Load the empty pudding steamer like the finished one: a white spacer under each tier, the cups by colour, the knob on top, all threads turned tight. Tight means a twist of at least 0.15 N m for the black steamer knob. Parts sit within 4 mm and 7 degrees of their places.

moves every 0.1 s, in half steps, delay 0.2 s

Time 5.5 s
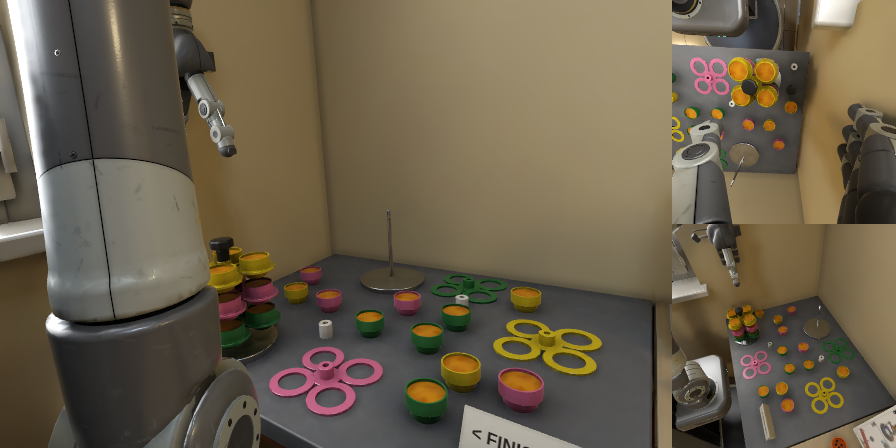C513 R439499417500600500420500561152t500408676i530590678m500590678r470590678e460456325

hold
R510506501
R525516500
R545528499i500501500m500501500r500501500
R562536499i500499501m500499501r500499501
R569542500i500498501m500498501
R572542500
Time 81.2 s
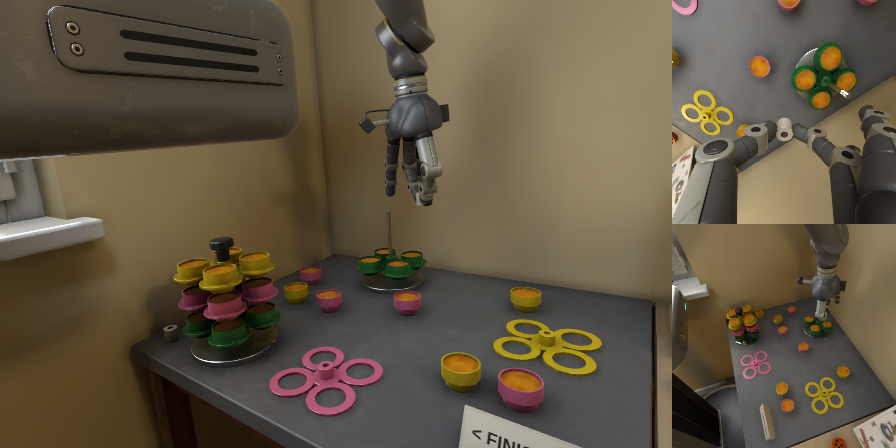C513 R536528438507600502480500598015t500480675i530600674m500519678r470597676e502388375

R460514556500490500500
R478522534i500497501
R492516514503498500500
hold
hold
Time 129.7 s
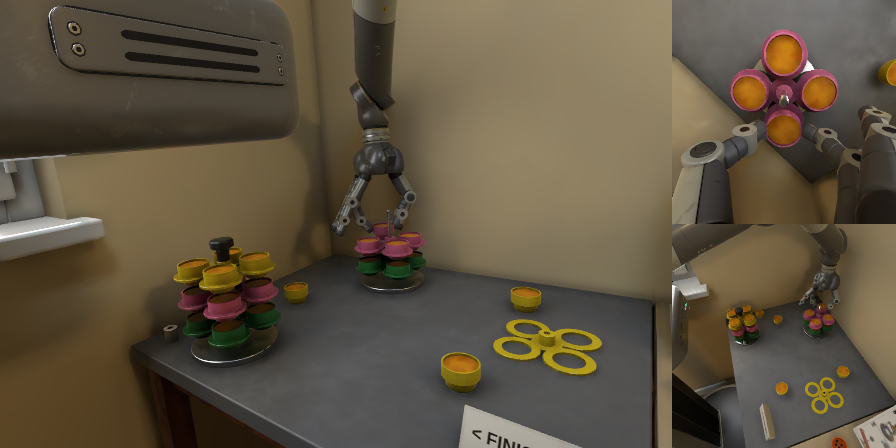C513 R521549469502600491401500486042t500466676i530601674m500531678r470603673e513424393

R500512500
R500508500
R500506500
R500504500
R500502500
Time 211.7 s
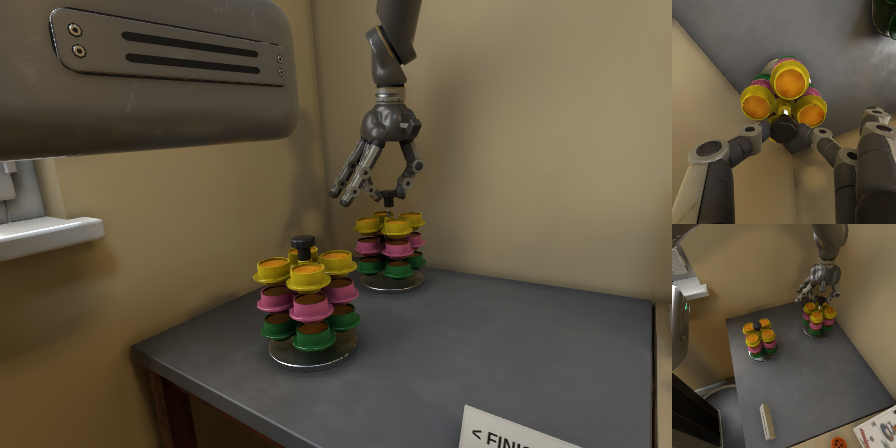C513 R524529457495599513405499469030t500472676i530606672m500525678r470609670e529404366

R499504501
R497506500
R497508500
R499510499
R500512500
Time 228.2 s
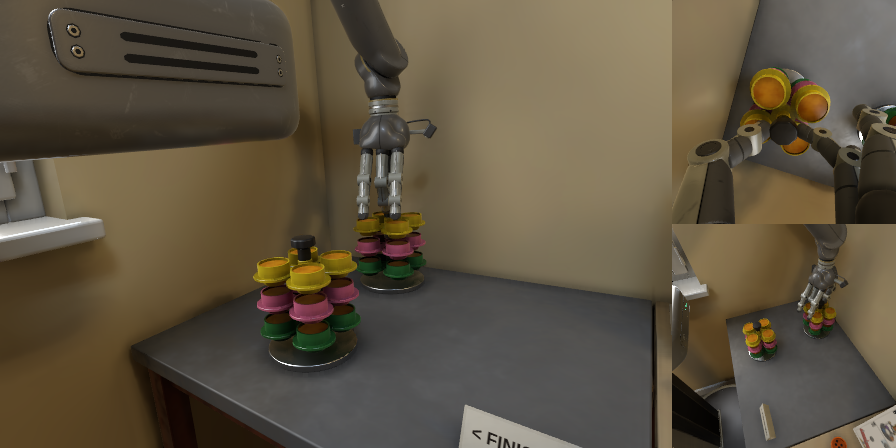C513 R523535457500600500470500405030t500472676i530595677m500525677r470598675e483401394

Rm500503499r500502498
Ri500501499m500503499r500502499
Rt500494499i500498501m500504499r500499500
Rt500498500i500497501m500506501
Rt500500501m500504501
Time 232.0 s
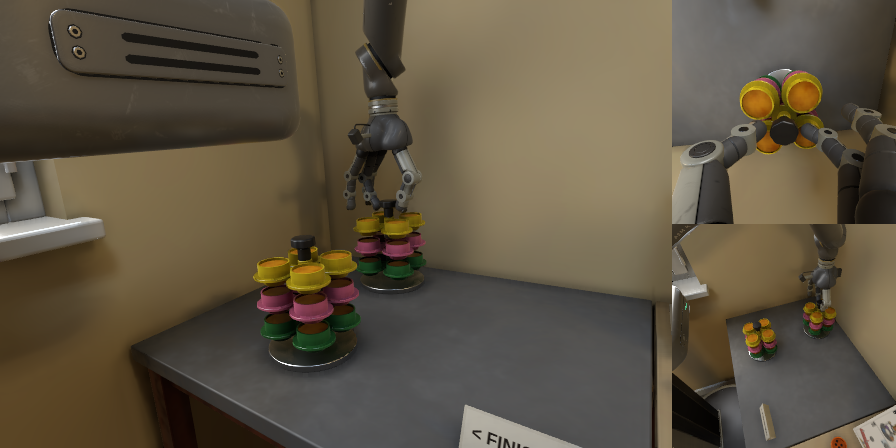C513 R524535457500600500425500566044t500465676i530581678m500533678r470580678e520406378

R500500500500398500500
R500500500500400500500e521514490
R499500499500402500500
R500500500500408500500
R500500500500440500500
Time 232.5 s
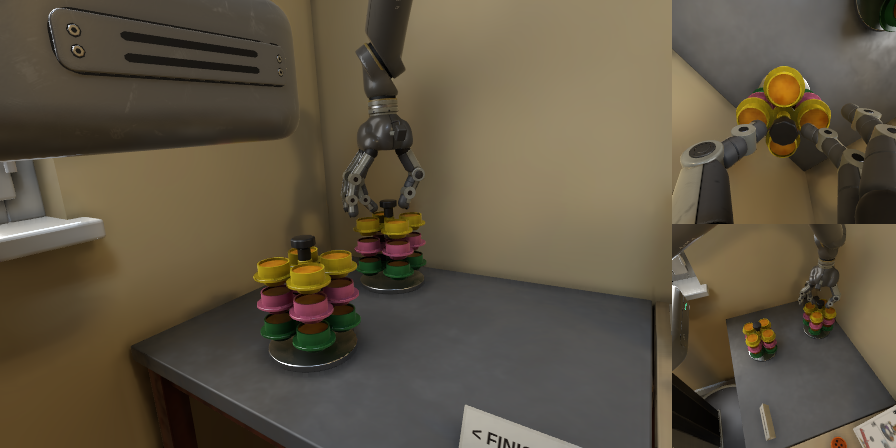C513 R524535457500600500403500475044t500465676i530581678m500533678r470580678e525410375

hold
R500500500500498500500
hold
Rt500503500i500524492m500496499r500524492
R499500501500502500500t500511500i500544479m500489499r500544479
R499498501500506500500t500502500i500538480m500495499r500538481
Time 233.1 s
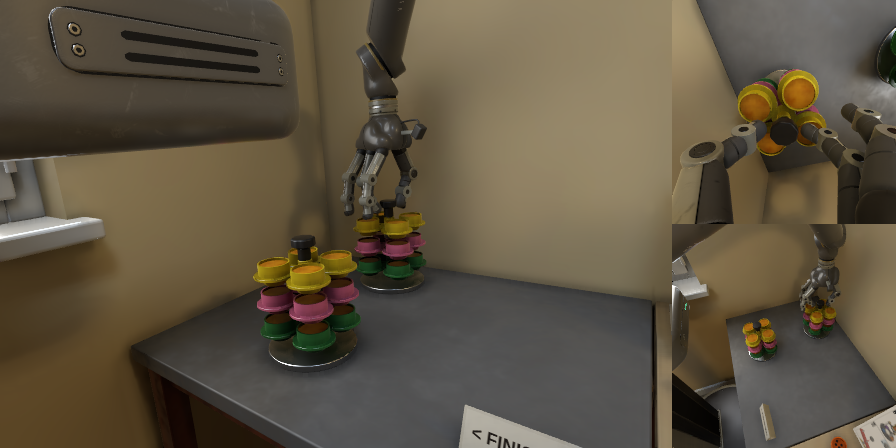C513 R524535457500600500418500442044t500465676i530581678m500533678r470580678e527411374

R500500500500508500500t500501500i500521486m500499500r500522486
R501500499500510500500t500502499m500497499
R500500500500510500500t500507498i500498502m500490497r500498502
R500500500500510500500t500511497i500493506m500483495r500493506
R500500500500510500500t500511497i500493506m500482495r500493506
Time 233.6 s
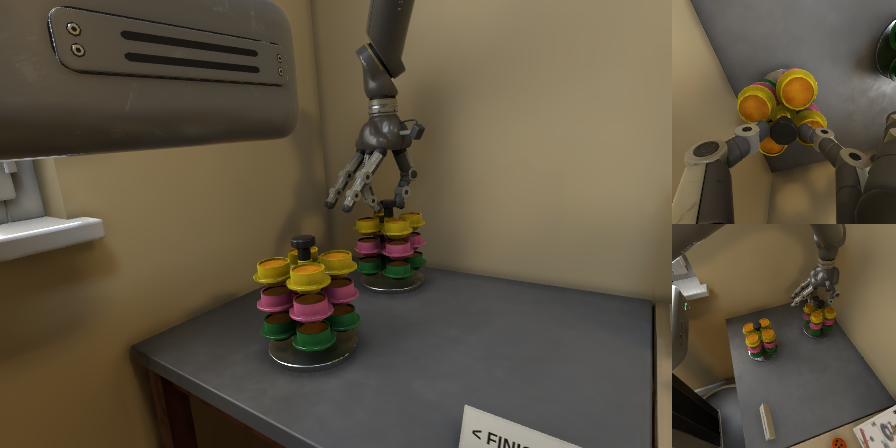C513 R524535457500600500415500448034t500470675i530624657m500527678r470624657e527411375

R500498500500512500500i500492506m500483495r500492506
R501498501500522500500i500492506r500492506
R501500501500532500500t500511497i500492506r500492506
R500500500500554500500i500492505r500492505e496496501
R500500500500576500500i500493505r500492505
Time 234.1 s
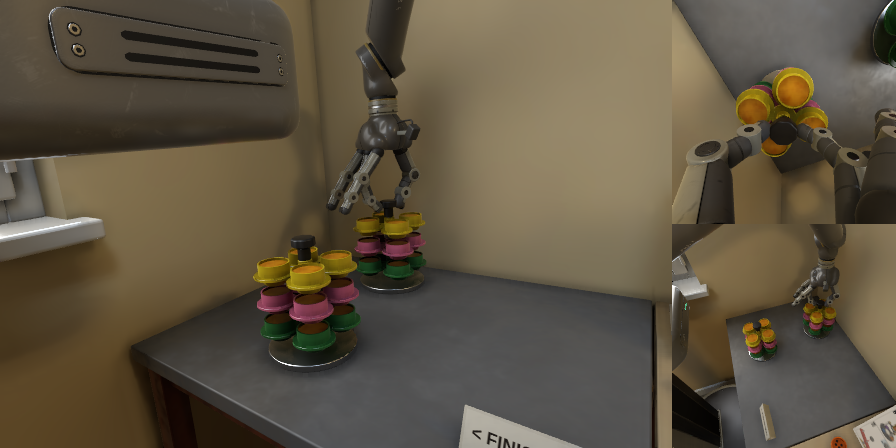C513 R523535457500600500409500459030t500472675i530614666m500525678r470614665e526411375

R500500500500588500500r500493504
R500500500500596500500i500496502r500493504
R500500500500600500500i500501499r500494503
R500500500500600500500e483490509
R500500500499600499500i500498501r500496502
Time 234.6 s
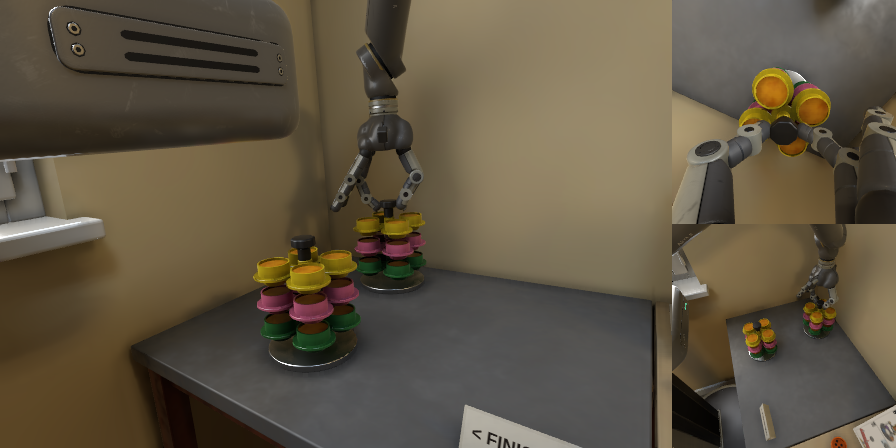C513 R524535457500600500405500530030t500472675i530605672m500525678r470603673e523408377

R500500500499600499500
R500500500501600499500r500496501
R500500500501602499500i500497501
R500500500500604500500e479490510
R500500500500606500500i500497501r500499500
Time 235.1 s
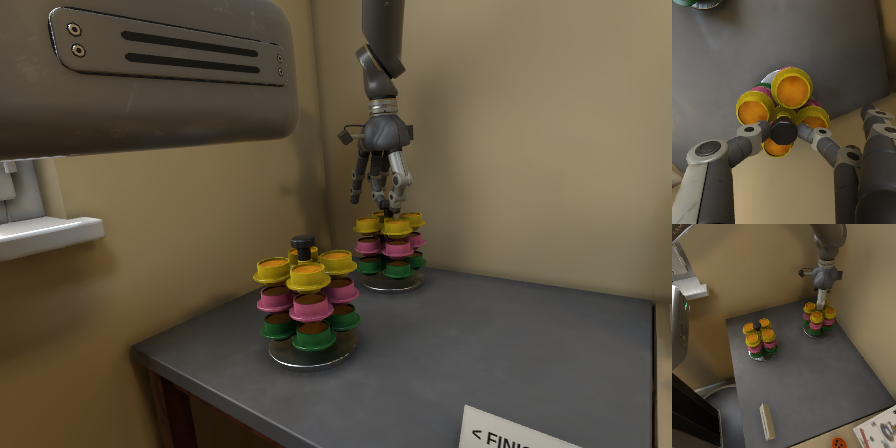C513 R524535457500600500471500596030t500472675i530603673m500525678r470597676e516405380

R500500500500606500500i500496502
R500500500500604500500i500495502
R500500500500604500500
R500500500500604500500
R500500500500604500500e472494512
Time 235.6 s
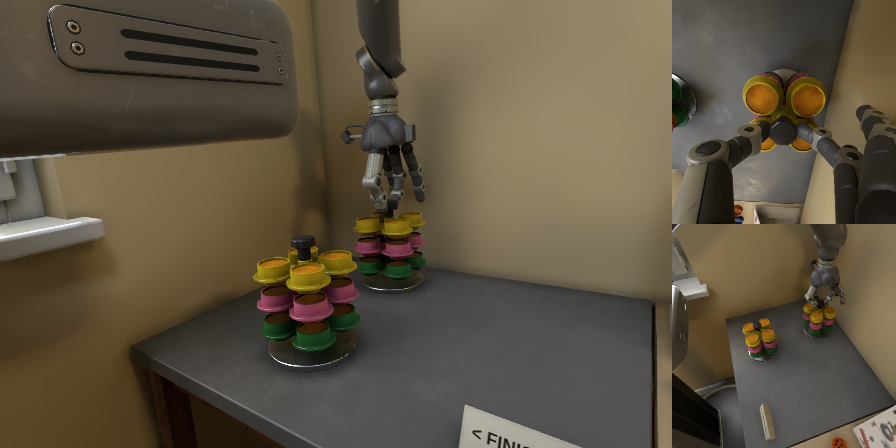C513 R524535457500600500566500575030t500472675i530597675m500525678r470594676e509402383

R499500501501606499500
R499500501501604499500
R499500501500604500500
R499500501500604500500
R500500500500604500500e469500515
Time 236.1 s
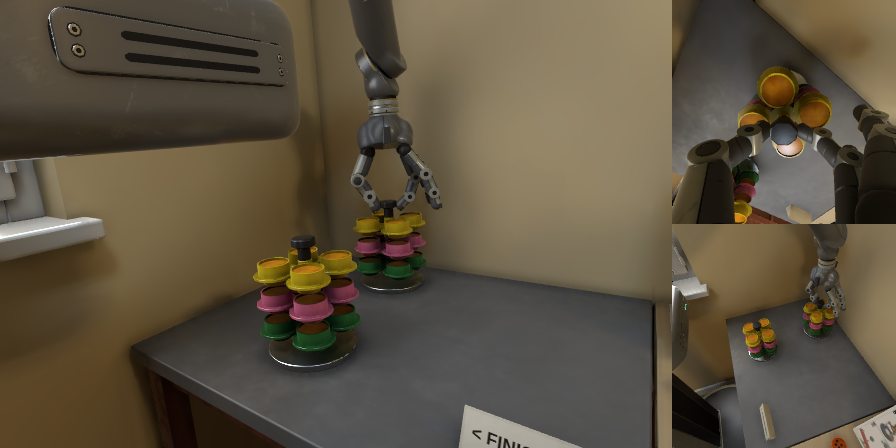C513 R524535457500600500599500484030t500472675i530595676m500525678r470594676e500400387

R500500500500606500500
R499500501500604500500
R500500500499604499500
R500500500499604499500e466506515
R500500500500576500500
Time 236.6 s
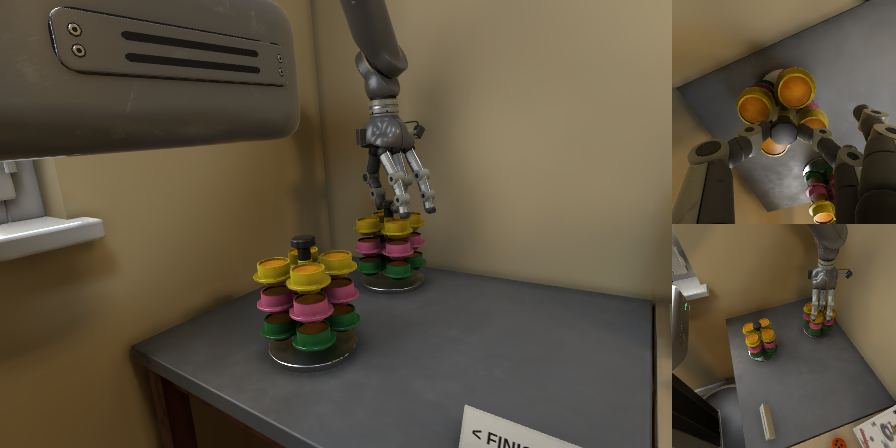C513 R524535457500600500539500408030t500472675i530595676m500525678r470594676e490400391

R500500500500532500500
hold
R500500500500500500500
Rt500505498m500489496r500499501
Rt500493500m500504500r500498500
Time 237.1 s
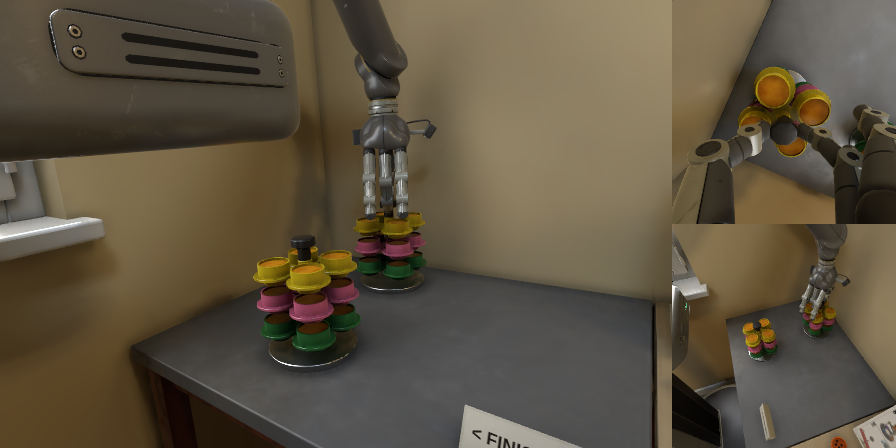C513 R524535457500600499485499401030t500472675i530595676m500525678r470594676e485401393

hold
Rt500493499m500504499
Rt500495500m500504500r500497501
R500500500t500498500r500496501
Rt500500501
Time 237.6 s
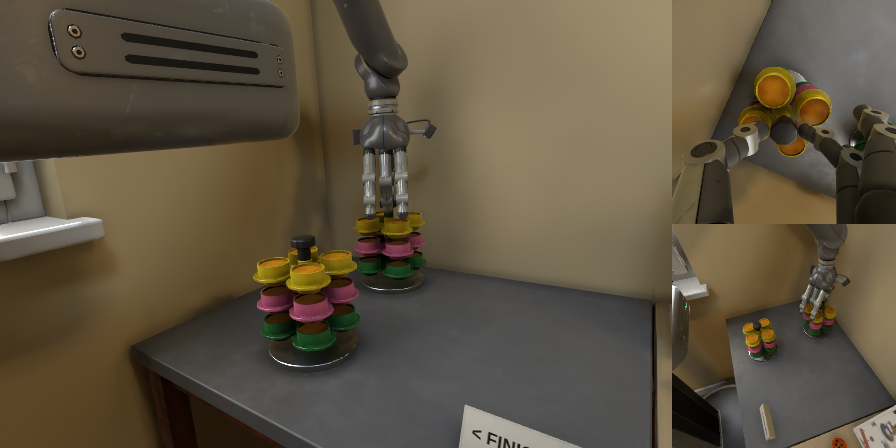C513 R524535457500600500485500401039t500466675i530595676m500529678r470592676e485401393

Rr500497501
Rr500497500
hold
Rr500498500
Rr500497501
Rr500496501
hold
R500500500500490500500
R501500499501474499500r500498500
R501500499501446499500r500499500
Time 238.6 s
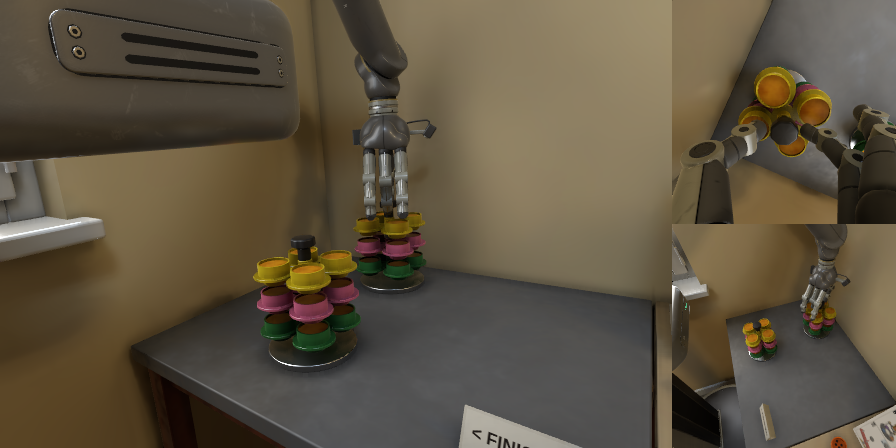C513 R524535457500600500485500401043t500465676i530595676m500532678r470582678e485401393

R501500499500416500500
R500500500500398500500
R500500500500392500500
R500498500499392501500
R500498500499392501500
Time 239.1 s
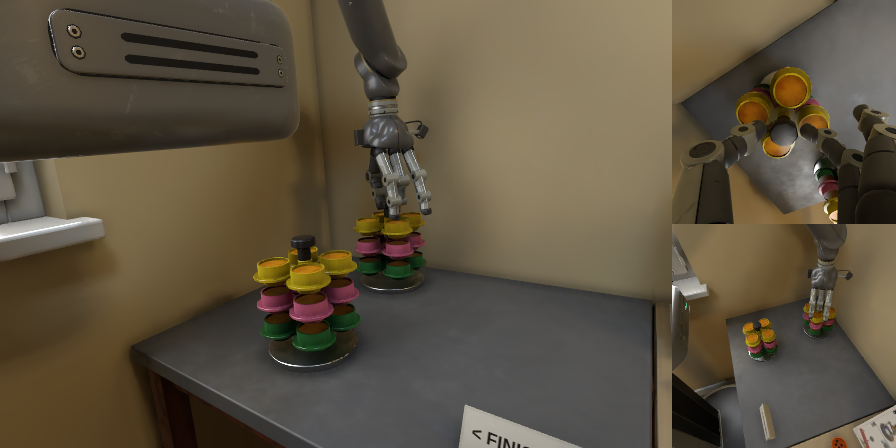C513 R524535457501600500545500411043t500465676i530595676m500532678r470580678e491400391

R500500500500392500500e544502481
R500500500500394500500
R501500499500394500500
R500500500499392501500
R499500499499392501500
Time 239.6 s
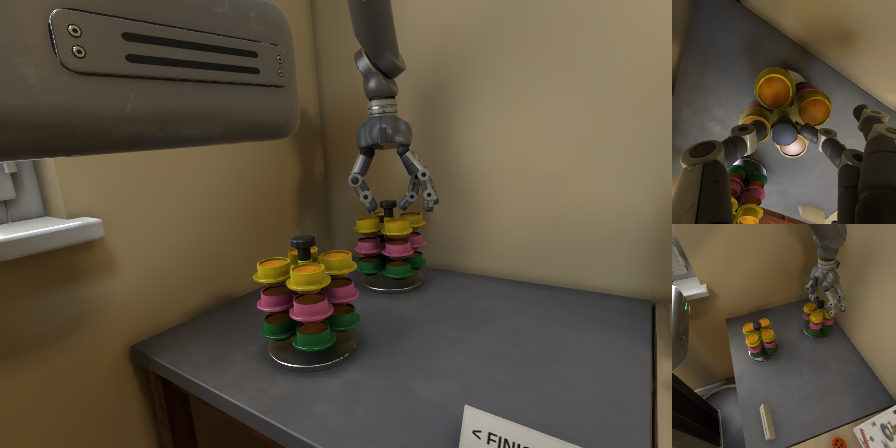C513 R524535457501600500600499493043t500465676i530595676m500532678r470580678e501400386

R500500500500394500500
R500500500500394500500
R500500500500392500500
R501500499499394501500
R501500499499396501500e535514484
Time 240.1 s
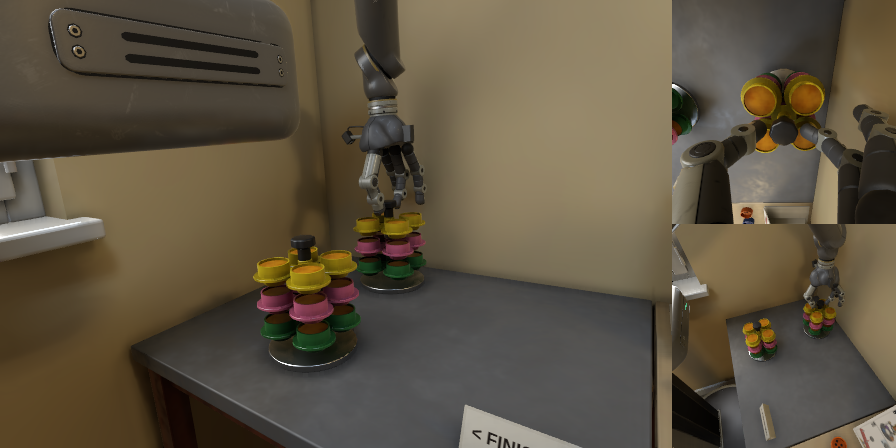C513 R524535457501600500556499583043t500465676i530595676m500532678r470580678e510402383

R500500500500398500500
R500500500500398500500
R497500500500398500500
R500500500500398500500
R500500500500398500500
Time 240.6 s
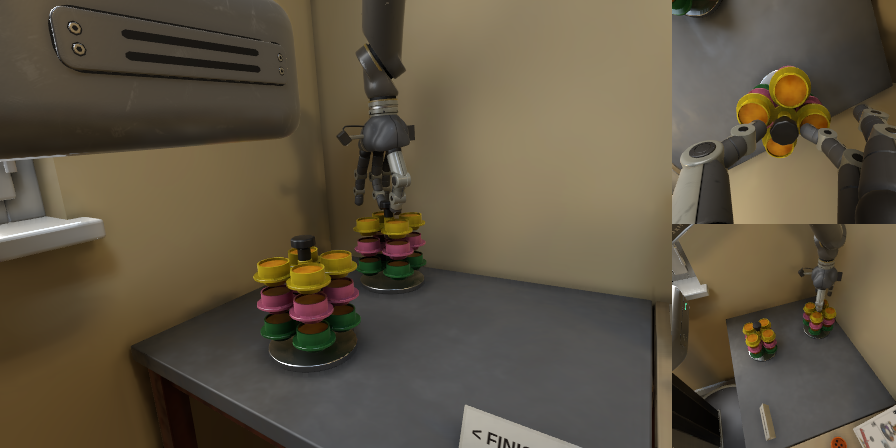C513 R524535457500600500460500591043t500465676i530595676m500532678r470580678e518405379

R501500499500400500500e531522485
R500500500500402500500
R501500501500402500500
R500500500500404500500
R500500500500404500500e518514493
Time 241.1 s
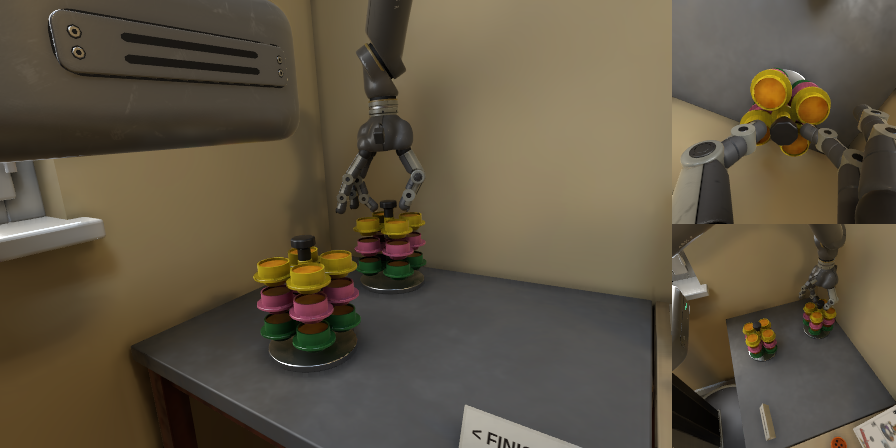C513 R524535457500600500400500509043t500465676i530595676m500532678r470580678e526410375

R500500500500404500500
R500500500500432500500
R500500500500472500500
hold
hold
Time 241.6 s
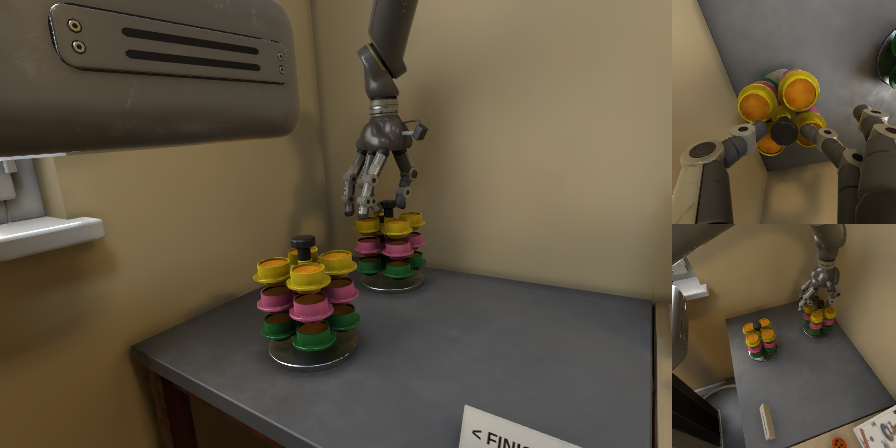C513 R524535457500600500423500437043t500465676i530595676m500532678r470580678e529413374

R499500499499504499500t500501500i500515492m500499500r500512497
R499500499499508499500t500510500i500530481m500491500r500544479
R500500500500510500500t500502500i500526483m500498500
R501500499500510500500t500506499i500511492m500492498r500523486
R501500499500510500500t500502500i500505496m500499500r500508493
